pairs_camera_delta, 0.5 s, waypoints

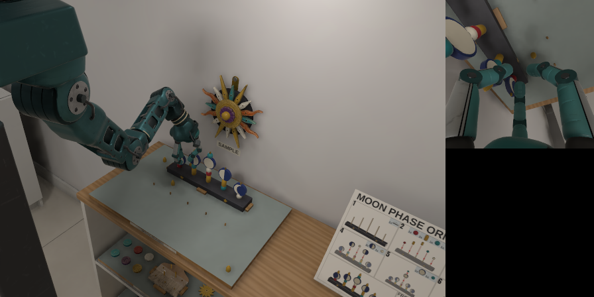R -139 33 1325, -8 81 58, -100 -6 -6, 25, tips 0 -21 152, 18 10 152, -18 10 152. Base. Camera 952, 8 -81 -58

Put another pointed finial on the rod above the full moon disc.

position x=-44 y=+63 z=+37 rotation rx=+0.0 ry=-0.1 rz=+0.0 grip=+1 thumb thumb_x=+0 thumb_y=+0 thumb_z=+0 index index_x=+0 index_y=+0 index_z=+0 middle middle_x=-1 middle_y=+1 middle_z=+0 | base forward=+0 left=+0 turn_left=+0.0
